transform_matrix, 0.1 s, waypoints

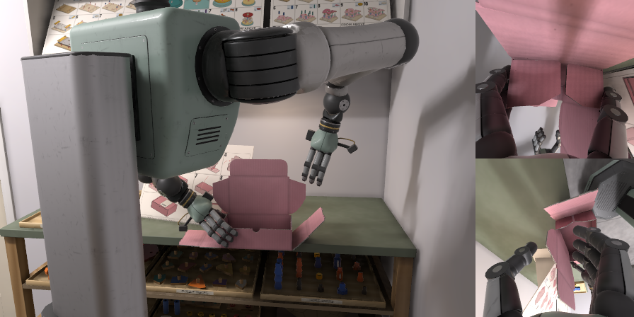R 606 -55 208, -3 26 -97, -96 -28 -4, 56, tips 0 -37 145, 23 36 146, 0 37 146, -23 36 146. L 426 149 40, 50 -59 -64, 76 65 -1, 126, tips 0 84 141, 23 -67 147, 0 -69 147, -23 -70 146. Base. Camera -431 -592 508, 76 62 -21, 63 -78 -2
right matrix: 0.284 -0.958 -0.030 0.606 -0.925 -0.282 0.255 -0.055 -0.253 -0.045 -0.966 0.208; gripper: 0.056; thumb: 0.000 -0.037 0.145; index: 0.023 0.036 0.146; middle: 0.000 0.037 0.146; ring: -0.023 0.036 0.146
left matrix: -0.420 0.760 0.497 0.426 0.483 0.650 -0.587 0.149 -0.769 -0.006 -0.640 0.040; gripper: 0.126; thumb: 0.000 0.084 0.141; index: 0.023 -0.067 0.147; middle: 0.000 -0.069 0.147; ring: -0.023 -0.070 0.146
base: 0.000 0.000 0.000

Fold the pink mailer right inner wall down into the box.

right matrix: -0.031 -0.998 -0.049 0.597 -0.952 0.015 0.305 -0.081 -0.304 0.056 -0.951 0.200; gripper: 0.058; thumb: 0.000 -0.038 0.145; index: 0.023 0.037 0.146; middle: 0.000 0.037 0.147; ring: -0.023 0.037 0.146
left matrix: -0.417 0.762 0.496 0.426 0.484 0.648 -0.589 0.149 -0.770 -0.006 -0.638 0.040; gripper: 0.121; thumb: 0.000 0.071 0.147; index: 0.023 -0.060 0.148; middle: 0.000 -0.065 0.148; ring: -0.023 -0.063 0.148
base: 0.000 0.000 -0.001
